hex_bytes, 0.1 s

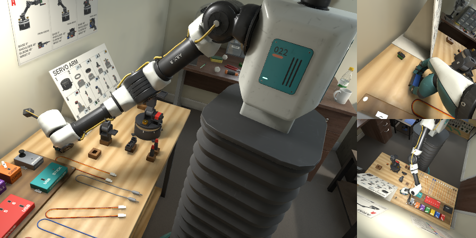R -343 736 819, -20 98 5, 25 0 97, 34, tips 15 23 124, 23 72 125, 5 72 125, -10 42 56, -22 41 51. Base. Camera 758, 10 55 83, 99 -17 0

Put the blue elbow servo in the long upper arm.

8107FA79E8067FD7E4CD5800800800800800800800800800800800800800800800800800800
